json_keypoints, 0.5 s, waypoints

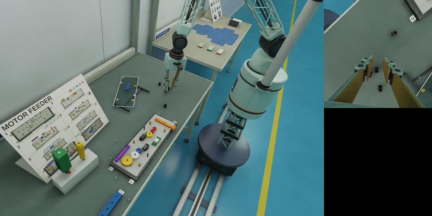R 510 363 883, 0 2 -100, 73 69 1, 31. Base. Camera 113 1393 1705, 28 -68 -68, -86 -49 13
{"arm": {"points": [510.4, 361.0, 1003.0, 491.7, 345.4, 882.7, 529.0, 380.5, 883.3]}, "base": [0.0, 0.0, 0.000]}

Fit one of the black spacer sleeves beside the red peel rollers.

{"arm": {"points": [545.8, 291.7, 983.0, 524.1, 278.5, 862.9, 568.4, 304.3, 863.0]}, "base": [0.1, 0.1, 0.000]}
